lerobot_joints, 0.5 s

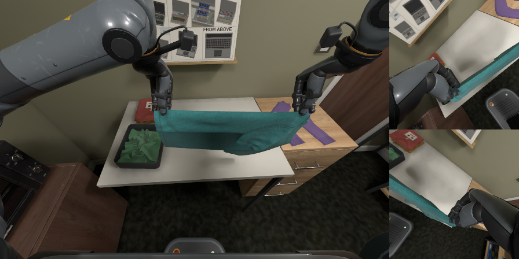R joints 124 107 -107 114 -75 84 -151, 423 -285 388, -37 2 -93, 93 -2 -37, 0, tips 16 43 124, 24 51 124, 6 51 126, -13 48 121. L joints 76 62 -42 130 94 -106 80, 431 81 382, -37 2 -93, -93 4 37, 0, tips 14 -38 123, 24 -49 124, 6 -50 126, -13 -47 121. Torso joints 739. Base. Head 0 49. Camera 126 0 641, 66 0 -75, 0 -100 0
{"right_j1.pos": 123.7, "right_j2.pos": 107.4, "right_j3.pos": -106.9, "right_j4.pos": 113.5, "right_j5.pos": -74.6, "right_j6.pos": 84.2, "right_j7.pos": -150.9, "right_grip.pos": 0, "right_thumb_x.pos": 15.6, "right_thumb_y.pos": 42.6, "right_thumb_z.pos": 123.6, "right_index_x.pos": 23.8, "right_index_y.pos": 51.2, "right_index_z.pos": 124.4, "right_middle_x.pos": 5.6, "right_middle_y.pos": 50.6, "right_middle_z.pos": 125.9, "right_ring_x.pos": -12.6, "right_ring_y.pos": 47.6, "right_ring_z.pos": 121.2, "left_j1.pos": 75.7, "left_j2.pos": 62.5, "left_j3.pos": -42.2, "left_j4.pos": 130.5, "left_j5.pos": 93.7, "left_j6.pos": -105.5, "left_j7.pos": 80.0, "left_grip.pos": 0, "left_thumb_x.pos": 14.4, "left_thumb_y.pos": -37.8, "left_thumb_z.pos": 123.3, "left_index_x.pos": 23.6, "left_index_y.pos": -49.1, "left_index_z.pos": 124.5, "left_middle_x.pos": 5.6, "left_middle_y.pos": -50.0, "left_middle_z.pos": 125.8, "left_ring_x.pos": -12.6, "left_ring_y.pos": -47.1, "left_ring_z.pos": 120.9, "t1.pos": 739.0, "forward.pos": 0.0, "left.pos": 0.0, "turn_left.pos": 0.0, "pan.pos": 0.0, "tilt.pos": 48.7}

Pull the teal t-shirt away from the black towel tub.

{"right_j1.pos": 121.6, "right_j2.pos": 106.3, "right_j3.pos": -108.1, "right_j4.pos": 113.8, "right_j5.pos": -75.9, "right_j6.pos": 80.3, "right_j7.pos": -150.4, "right_grip.pos": 0, "right_thumb_x.pos": 22.3, "right_thumb_y.pos": 78.5, "right_thumb_z.pos": 103.8, "right_index_x.pos": 21.9, "right_index_y.pos": 31.6, "right_index_z.pos": 114.1, "right_middle_x.pos": 5.6, "right_middle_y.pos": 36.9, "right_middle_z.pos": 118.1, "right_ring_x.pos": -12.7, "right_ring_y.pos": 48.3, "right_ring_z.pos": 121.2, "left_j1.pos": 76.5, "left_j2.pos": 64.8, "left_j3.pos": -47.4, "left_j4.pos": 131.0, "left_j5.pos": 91.5, "left_j6.pos": -100.7, "left_j7.pos": 78.9, "left_grip.pos": 0, "left_thumb_x.pos": 21.4, "left_thumb_y.pos": -73.0, "left_thumb_z.pos": 105.7, "left_index_x.pos": 21.7, "left_index_y.pos": -27.0, "left_index_z.pos": 113.8, "left_middle_x.pos": 5.6, "left_middle_y.pos": -36.4, "left_middle_z.pos": 118.2, "left_ring_x.pos": -12.1, "left_ring_y.pos": -47.1, "left_ring_z.pos": 120.9, "t1.pos": 738.1, "forward.pos": 0.1, "left.pos": 0.0, "turn_left.pos": 0.0, "pan.pos": 0.0, "tilt.pos": 48.7}
